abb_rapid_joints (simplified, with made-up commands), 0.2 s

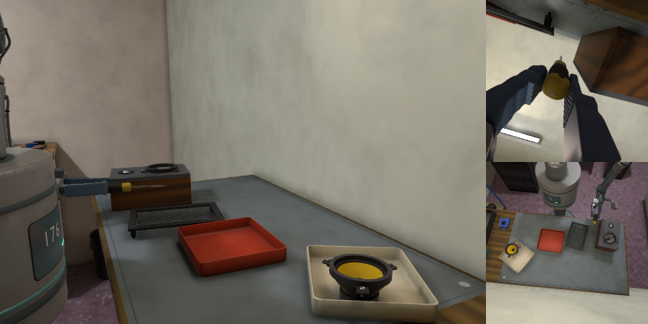R joints -104 74 117 95 -86 10, 184 397 890, 99 14 -5, -14 99 -1, 30. Torso joints 280. Base. Camera 365 -644 1140, 18 96 -19, 98 -19 -2
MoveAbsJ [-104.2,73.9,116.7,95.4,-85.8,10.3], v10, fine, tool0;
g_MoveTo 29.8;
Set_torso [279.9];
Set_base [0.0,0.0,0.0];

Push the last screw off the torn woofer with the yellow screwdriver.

MoveAbsJ [-104.1,72.6,117.8,94.9,-85.3,10.4], v40, fine, tool0;
g_MoveTo 0.0;
Set_base [0.0,0.2,0.0];
